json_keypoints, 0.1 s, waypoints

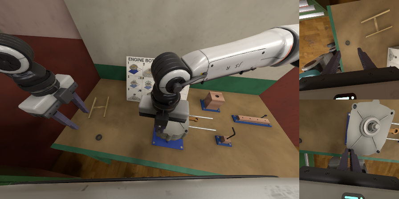R 303 -44 176, 0 0 -100, -21 -98 0, 8. L 345 271 196, 0 0 -100, 98 -17 0, 62. Base. Camera 146 -2 550, 63 -1 -77, -2 -100 0
{"right": {"points": [302.8, -43.0, 296.0, 305.8, -30.0, 175.9, 300.1, -57.0, 176.0]}, "left": {"points": [345.5, 270.6, 315.6, 385.4, 263.4, 195.5, 304.9, 277.6, 195.7]}, "base": [0.0, 0.0, 0.000]}

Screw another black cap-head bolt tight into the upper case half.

{"right": {"points": [304.1, -40.0, 296.0, 310.1, -32.4, 175.9, 297.9, -48.6, 176.0]}, "left": {"points": [345.3, 270.9, 315.8, 385.6, 263.8, 195.9, 305.1, 277.6, 195.8]}, "base": [-0.2, 0.0, 0.001]}
